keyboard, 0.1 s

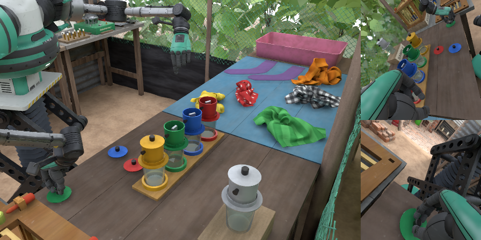R -368 620 666, 0 100 -2, -82 1 58, 11, tips 15 33 125, 24 59 126, 7 59 126, -10 40 66, -21 39 60. L -20 429 1125, 0 100 0, 7 0 100, 5, tips 15 -32 124, 15 -61 125, 6 -44 74, -10 -40 66, -21 -39 60. Base. Camera 649, -1 51 86, 100 1 0

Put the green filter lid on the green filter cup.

R> x11 thumb 0 -3 0 middle 0 2 0
